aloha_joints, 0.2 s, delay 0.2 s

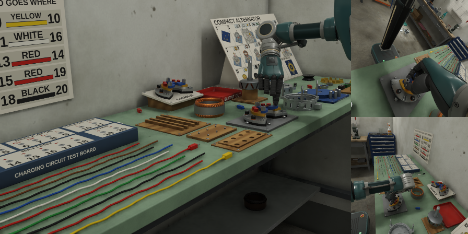R joints 50 58 -54 72 104 -101 -114, 465 -341 58, 0 0 -100, -56 83 0, 2, tips 15 34 125, 16 58 126, 6 43 74, -10 40 65, -21 39 59. Torso joints 764. Base. Camera -178 815 368, 66 -71 -27, -74 -67 -4
[0.875, 1.007, -0.939, 1.257, 1.813, -1.762, -1.987, 0.02, 0.015, 0.034, 0.125, 0.016, 0.058, 0.126, 0.006, 0.043, 0.074, -0.010, 0.040, 0.065, -0.021, 0.039, 0.059, 0.764, 0.000, 0.000, 0.000]

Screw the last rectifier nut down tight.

[0.725, 1.172, -0.872, 1.423, 1.939, -1.378, -1.552, 0.00, 0.017, 0.048, 0.121, 0.018, 0.046, 0.122, 0.006, 0.043, 0.069, -0.010, 0.041, 0.061, -0.020, 0.040, 0.055, 0.764, 0.000, 0.000, 0.000]
